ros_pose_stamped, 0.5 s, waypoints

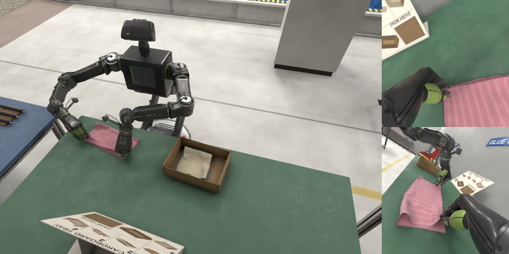R 540 -156 28, 9 42 -90, 39 82 42, 0, tips 13 42 126, 20 51 126, 3 48 126, -12 46 122, -27 49 110. L 584 91 26, -19 -20 -96, -97 -14 22, 0, tips 13 -42 125, 21 -52 126, 4 -48 126, -12 -47 122, -28 -48 109. Base. Camera 1189 666 1014, -65 -22 -73, -30 95 -2
right_pose: {position: {x: 0.5396, y: -0.1560, z: 0.0284}, orientation: {x: -0.204, y: -0.954, z: -0.221, w: 0.002}}
right_gripper: {position: 0.0000}
right_thumb: {thumb_x: 0.0134, thumb_y: 0.0416, thumb_z: 0.1257}
right_index: {index_x: 0.0202, index_y: 0.0507, index_z: 0.1256}
right_middle: {middle_x: 0.0029, middle_y: 0.0477, middle_z: 0.1257}
right_ring: {ring_x: -0.0121, ring_y: 0.0465, ring_z: 0.1218}
right_little: {little_x: -0.0272, little_y: 0.0489, little_z: 0.1096}
left_pose: {position: {x: 0.5842, y: 0.0911, z: 0.0261}, orientation: {x: 0.754, y: -0.642, z: -0.009, w: 0.137}}
left_gripper: {position: 0.0000}
left_thumb: {thumb_x: 0.0133, thumb_y: -0.0423, thumb_z: 0.1249}
left_index: {index_x: 0.0210, index_y: -0.0519, index_z: 0.1261}
left_middle: {middle_x: 0.0042, middle_y: -0.0475, middle_z: 0.1258}
left_ring: {ring_x: -0.0122, ring_y: -0.0471, ring_z: 0.1219}
left_little: {little_x: -0.0280, little_y: -0.0484, little_z: 0.1093}
base: {forward: 0.0000, left: 0.0000, turn_left: 0.000}

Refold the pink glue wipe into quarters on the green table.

right_pose: {position: {x: 0.5400, y: -0.1546, z: 0.0291}, orientation: {x: -0.204, y: -0.954, z: -0.221, w: 0.002}}
right_thumb: {thumb_x: 0.0168, thumb_y: 0.0622, thumb_z: 0.1182}
right_index: {index_x: 0.0195, index_y: 0.0385, index_z: 0.1211}
right_middle: {middle_x: 0.0040, middle_y: 0.0434, middle_z: 0.1232}
right_ring: {ring_x: -0.0121, ring_y: 0.0472, ring_z: 0.1218}
right_little: {little_x: -0.0277, little_y: 0.0499, little_z: 0.1097}
left_pose: {position: {x: 0.5846, y: 0.0911, z: 0.0260}, orientation: {x: 0.755, y: -0.642, z: -0.008, w: 0.136}}
left_thumb: {thumb_x: 0.0166, thumb_y: -0.0600, thumb_z: 0.1181}
left_index: {index_x: 0.0198, index_y: -0.0402, index_z: 0.1214}
left_middle: {middle_x: 0.0045, middle_y: -0.0431, middle_z: 0.1233}
left_ring: {ring_x: -0.0127, ring_y: -0.0481, ring_z: 0.1219}
left_little: {little_x: -0.0280, little_y: -0.0499, little_z: 0.1093}
